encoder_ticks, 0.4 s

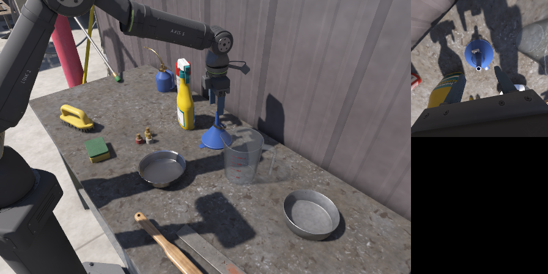R joints 58 49 62 0 69 8, 368 -559 151, 0 0 -100, -91 -41 0, 67. Camera -436 -592 650, 78 7 -62, 9 -100 0
2709,2600,2755,2048,2836,2138,67

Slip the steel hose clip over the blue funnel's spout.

2710,2495,2849,2048,2849,2137,67
